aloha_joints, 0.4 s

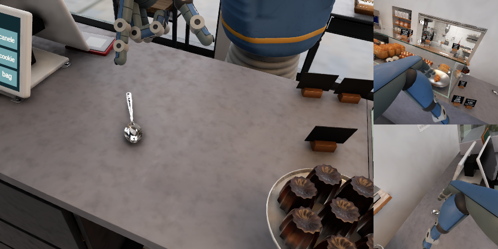R joints 147 -7 -48 139 -21 27 126, 499 -676 1152, 77 -8 -63, -31 -91 -27, 107, tips 26 -16 197, 27 165 198, 11 70 120, -18 65 107. L joints 138 50 41 124 74 9 -85, 608 66 1220, -5 -73 -68, -98 16 -9, 154, tips 26 17 196, 37 -167 199, 7 -168 200, -22 -169 194. Torso joints 318. Camera 1018 -846 1462, -65 30 -70, 37 93 5
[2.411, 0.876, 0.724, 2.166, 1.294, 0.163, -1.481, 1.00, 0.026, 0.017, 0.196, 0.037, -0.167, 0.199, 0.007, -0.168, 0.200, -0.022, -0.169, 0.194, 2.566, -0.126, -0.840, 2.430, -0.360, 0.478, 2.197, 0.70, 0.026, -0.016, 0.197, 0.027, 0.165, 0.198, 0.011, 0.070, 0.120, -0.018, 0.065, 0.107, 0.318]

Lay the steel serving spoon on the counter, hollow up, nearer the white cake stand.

[2.410, 0.875, 0.724, 2.166, 1.294, 0.163, -1.481, 1.00, 0.026, 0.017, 0.196, 0.037, -0.167, 0.199, 0.007, -0.168, 0.200, -0.022, -0.169, 0.194, 2.544, -0.120, -0.837, 2.388, -0.381, 0.409, 2.180, 0.54, 0.026, -0.003, 0.198, 0.027, 0.140, 0.200, 0.011, 0.070, 0.120, -0.018, 0.065, 0.107, 0.318]
